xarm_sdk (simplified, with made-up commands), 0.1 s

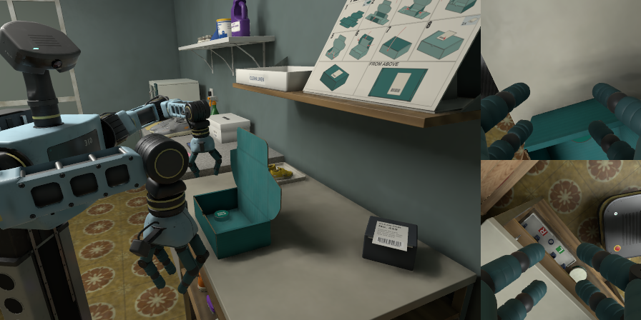R 465 -273 1041, 0 0 -100, -99 17 0, 25, tips 19 -21 131, 19 21 131, -19 21 131, -19 -21 131. L 375 302 1016, 5 6 -100, 97 22 6, 51, tips 19 34 131, 19 -33 131, -19 -33 131, -19 33 131. Base. Camera 649 -687 1403, -14 94 -33, 99 14 -4
right.set_servo_cartesian([464.9, -272.8, 1041.5, 179.9, 0.1, -99.8])
right.set_gripper_position(193)
right.move_thumb(18.6, -20.7, 131.1)
right.move_index(18.6, 20.8, 131.0)
right.move_middle(-18.6, 20.8, 131.1)
right.move_ring(-18.6, -20.9, 130.9)
left.set_servo_cartesian([374.7, 302.4, 1016.5, 176.8, -2.6, 102.7])
left.set_gripper_position(386)
left.move_thumb(19.0, 33.6, 130.5)
left.move_index(18.6, -33.4, 130.9)
left.move_middle(-18.6, -33.2, 130.9)
left.move_ring(-18.6, 33.3, 130.8)
base.move(0.0, 0.0, 0.0)

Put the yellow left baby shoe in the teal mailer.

right.set_servo_cartesian([465.2, -273.0, 1041.3, 179.9, 0.1, -99.8])
right.set_gripper_position(194)
right.move_thumb(18.6, -21.0, 131.2)
right.move_index(18.6, 20.6, 131.1)
right.move_middle(-18.6, 21.4, 131.2)
right.move_ring(-18.6, -20.7, 131.0)
left.set_servo_cartesian([353.2, 347.3, 1016.0, 175.2, -6.5, 79.3])
left.set_gripper_position(391)
left.move_thumb(19.0, 33.8, 130.6)
left.move_index(18.6, -33.9, 131.0)
left.move_middle(-18.6, -33.7, 130.9)
left.move_ring(-18.6, 33.8, 130.8)
base.move(0.1, 0.0, 0.0)
